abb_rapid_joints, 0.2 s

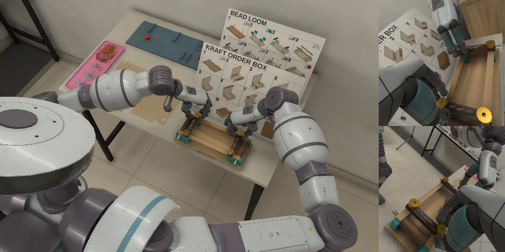R joints 70 50 -64 93 102 -73 -71, 639 -200 900, 1 1 -100, -23 97 0, 26, tips 21 35 153, 34 81 155, 9 82 154. L joints 58 34 -56 109 47 -67 11, 638 -7 901, -1 0 -100, -66 75 0, 27, tips 22 -35 153, 34 -82 155, 9 -82 154. Torso joints 525. Base. Camera -40 -398 2068, 45 28 -85, 47 -88 -5
T_ROB_R: MoveAbsJ [70.2,49.7,-64.2,92.8,102.1,-73.0,-71.3], vmax, fine, tool0;
T_ROB_R: g_MoveTo 26.1;
T_ROB_R: Set_thumb [21.0,34.9,153.0];
T_ROB_R: Set_index [33.5,81.2,154.5];
T_ROB_R: Set_middle [9.2,81.5,154.1];
T_ROB_L: MoveAbsJ [58.1,33.5,-55.9,109.0,47.4,-67.1,10.7], vmax, fine, tool0;
T_ROB_L: g_MoveTo 26.5;
T_ROB_L: Set_thumb [21.8,-34.8,153.4];
T_ROB_L: Set_index [33.6,-81.6,154.7];
T_ROB_L: Set_middle [9.2,-81.7,154.2];
Set_torso [524.6];
Set_base [0.0,0.0,0.0];

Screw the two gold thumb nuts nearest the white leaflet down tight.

T_ROB_R: MoveAbsJ [70.2,49.7,-64.2,92.8,102.0,-73.1,-71.1], vmax, fine, tool0;
T_ROB_R: g_MoveTo 20.5;
T_ROB_R: Set_thumb [21.0,38.4,153.0];
T_ROB_R: Set_index [33.5,77.2,154.6];
T_ROB_R: Set_middle [9.2,78.5,154.1];
T_ROB_L: g_MoveTo 20.3;
T_ROB_L: Set_thumb [21.7,-38.8,153.4];
T_ROB_L: Set_index [33.6,-77.6,154.7];
T_ROB_L: Set_middle [9.2,-78.7,154.2];
Set_base [0.1,0.0,0.0];
